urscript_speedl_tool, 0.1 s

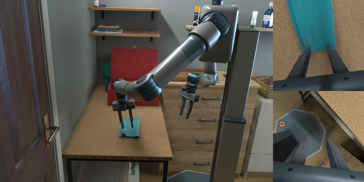R 330 679 1429, -16 99 -5, -60 -6 80, 44. L -38 697 1298, 17 98 0, 98 -17 -4, 47. Base. Camera 1548, 1 34 94, 100 -2 0

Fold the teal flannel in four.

speedl(in_tool([0.000, 0.000, 0.000, 0.00, 0.00, 0.00]), a=5) # right
rq_move(167) # right
speedl(in_tool([-0.008, 0.005, 0.007, 0.10, 0.03, 0.48]), a=5) # left
rq_move(161) # left
set_base([0.000, 0.000, 0.00])
